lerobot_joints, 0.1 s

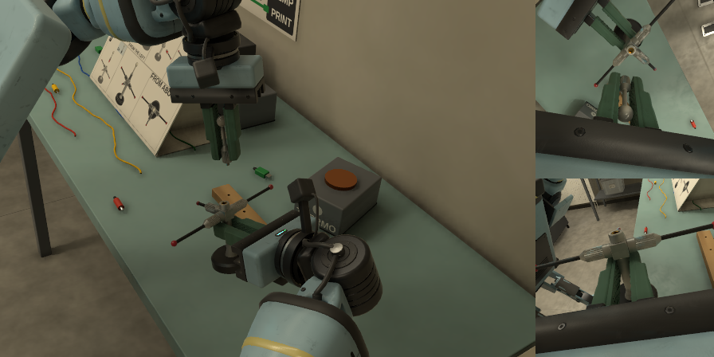R joints 122 32 -76 74 -24 78 -73, 532 -43 228, -41 87 -28, 90 43 1, 12. L joints 159 6 -90 59 -59 99 116, 535 -7 332, 11 -18 -98, -83 53 -19, 13. Torso joints 330. Base. Camera 326 -667 779, 31 75 -58, 94 -33 8
{"right_j1.pos": 121.8, "right_j2.pos": 31.6, "right_j3.pos": -75.8, "right_j4.pos": 74.2, "right_j5.pos": -24.1, "right_j6.pos": 78.3, "right_j7.pos": -72.6, "right_grip.pos": 11, "left_j1.pos": 158.7, "left_j2.pos": 6.2, "left_j3.pos": -89.9, "left_j4.pos": 59.3, "left_j5.pos": -59.5, "left_j6.pos": 98.9, "left_j7.pos": 115.8, "left_grip.pos": 12, "t1.pos": 329.9, "forward.pos": 0.0, "left.pos": 0.0, "turn_left.pos": 0.0}

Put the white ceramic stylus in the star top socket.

{"right_j1.pos": 121.8, "right_j2.pos": 31.5, "right_j3.pos": -75.7, "right_j4.pos": 74.1, "right_j5.pos": -24.1, "right_j6.pos": 78.3, "right_j7.pos": -72.6, "right_grip.pos": 0, "left_j1.pos": 159.2, "left_j2.pos": 6.8, "left_j3.pos": -91.1, "left_j4.pos": 63.6, "left_j5.pos": -58.0, "left_j6.pos": 95.1, "left_j7.pos": 132.5, "left_grip.pos": 7, "t1.pos": 329.9, "forward.pos": 0.1, "left.pos": 0.0, "turn_left.pos": 0.0}
